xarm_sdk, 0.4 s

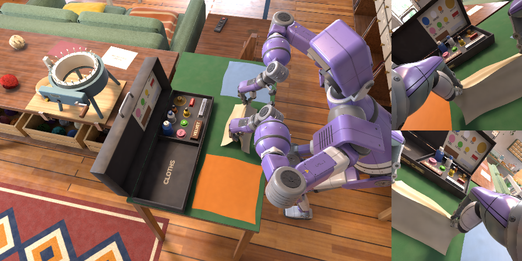R 450 -92 79, 2 4 -100, 100 -8 1, 0, tips 16 32 124, 21 45 124, 4 42 123, -12 47 122. L 463 86 80, 1 -5 -100, -100 8 -1, 0, tips 15 -37 123, 22 -47 124, 3 -45 124, -12 -47 122. Base. Camera 483 732 1096, 13 -53 -84, -98 -18 -4
right.set_servo_cartesian([450.0, -92.1, 79.3, 179.2, -2.3, 85.4])
right.set_gripper_position(0)
right.move_thumb(15.7, 32.4, 123.5)
right.move_index(21.1, 44.6, 123.7)
right.move_middle(4.1, 42.1, 123.2)
right.move_ring(-12.2, 46.8, 121.9)
left.set_servo_cartesian([463.0, 86.3, 80.0, -179.4, -2.9, -94.3])
left.set_gripper_position(0)
left.move_thumb(15.2, -36.8, 123.0)
left.move_index(21.5, -46.8, 124.5)
left.move_middle(3.5, -45.2, 123.6)
left.move_ring(-12.3, -46.8, 121.7)
base.move(0.0, 0.0, 0.0)

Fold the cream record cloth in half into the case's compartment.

right.set_servo_cartesian([450.1, -92.1, 117.7, 179.3, -2.3, 85.3])
right.move_thumb(19.7, 66.6, 107.4)
right.move_index(17.8, 26.4, 113.0)
right.move_middle(5.3, 36.2, 119.7)
left.set_servo_cartesian([462.8, 86.5, 118.1, -179.4, -2.8, -94.3])
left.move_thumb(19.1, -68.7, 107.1)
left.move_index(18.0, -27.3, 114.3)
left.move_middle(4.9, -39.0, 119.7)
left.move_ring(-12.3, -47.0, 121.8)
